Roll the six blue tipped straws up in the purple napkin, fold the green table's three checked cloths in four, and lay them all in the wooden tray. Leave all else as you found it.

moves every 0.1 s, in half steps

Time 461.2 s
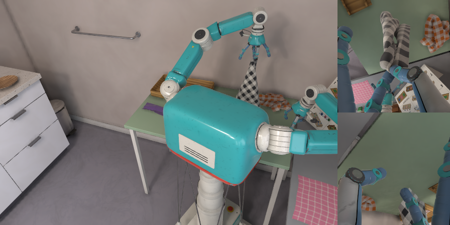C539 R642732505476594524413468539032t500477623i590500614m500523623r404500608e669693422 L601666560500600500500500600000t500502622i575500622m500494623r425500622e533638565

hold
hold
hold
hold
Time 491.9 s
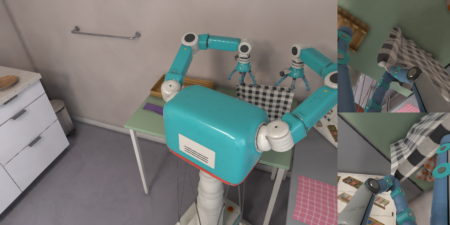C539 R646702533501600500543500591000t500494625i582500619m500500626r424500622e655654462 L588704560500600500554500584000t500501622i575500622m500493623r425500622e519650583

R486520472 L486520472500494500500
R484514468 L483516469500494500500
R484512465 L483512467500494500500
R484512462e512496471 L481510465500494500500
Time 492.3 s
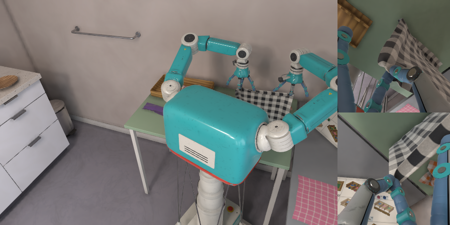C539 R643705526501600500543500590000t500494625i582500619m500500626r424500622e658654456 L585708554500600500550500587000t500501622i575500622m500493623r425500622e519650583

R484514465e510496475 L481512465500494500500
R483514467 L483514467499494502500
R484516468 L484516468499496502500
R486518466 L484518468500496500500
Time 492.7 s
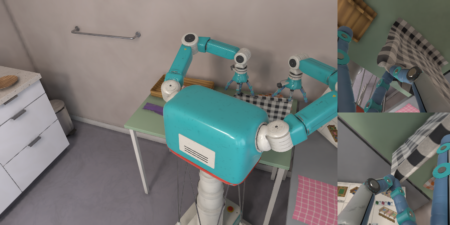C539 R640709520501600500543500590000t500494625i582500619m500500626r424500622e660654450 L582712547500600500547500588000t500501622i575500622m500493623r425500622e519650583

R486520466 L484520468502496501500
R484520468 L483520469e508498496
R486522469 L483520469500496500500e506496495
R486520469 L484520468500496500500
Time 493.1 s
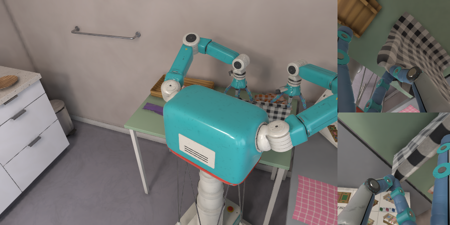C539 R637714513501600500543500590000t500494625i583500619m500500626r424500622e662655446 L579717541500600500544500590000t500501622i575500622m500493623r425500622e521650583

R484520468 L483522469499496502500
R484520468 L485522471
R486522469 L485522471500498500500
R486524469 L483522469502498501500
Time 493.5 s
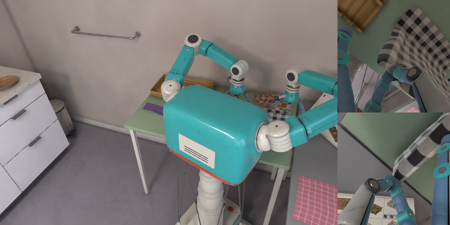C539 R635719508501600500543500590000t500494625i583500619m500500626r424500622e663657442 L576721535500600500543500590000t500501622i575500622m500493623r425500622e523651582

R486524469 L485524471
R486524472 L486524472
R486526472 L485526471
R486526472 L485526473
